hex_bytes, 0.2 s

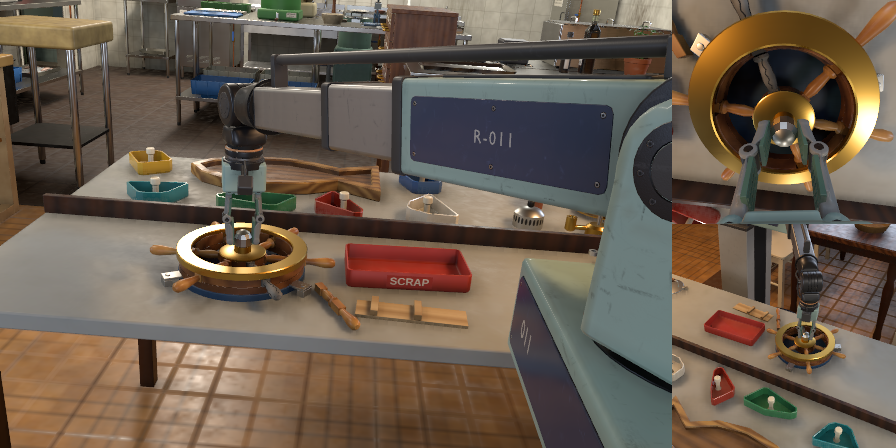R -136 426 1040, 0 100 0, -98 0 -20, 30. Base. Camera 500, 2 36 93, 100 -7 0

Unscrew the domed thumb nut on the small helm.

8008008008008007F5919800800800
